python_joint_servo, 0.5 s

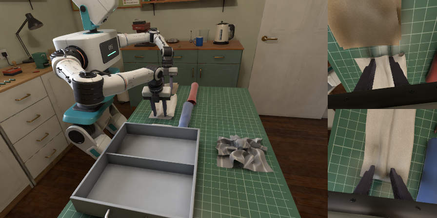R joints 86 47 -96 113 -89 68 -25, 411 -117 17, 0 28 -96, 100 1 0, 42. L joints 91 47 -101 113 93 -65 -26, 411 121 17, 0 -28 -96, 100 -1 0, 37. Torso joints 296. Base. Camera 589 -904 508, -17 85 -50, 98 17 -5
right.servo_j([1.507, 0.818, -1.675, 1.973, -1.550, 1.193, -0.443])
right.gripper.move(0.042)
left.servo_j([1.582, 0.822, -1.766, 1.980, 1.622, -1.142, -0.455])
left.gripper.move(0.037)
torso.move(0.296)
base.move(0.000, 0.000, 0.000)

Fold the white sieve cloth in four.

right.servo_j([1.501, 0.834, -1.677, 1.995, -1.555, 1.186, -0.437])
right.gripper.move(0.052)
left.servo_j([1.581, 0.832, -1.768, 2.001, 1.614, -1.140, -0.444])
left.gripper.move(0.043)
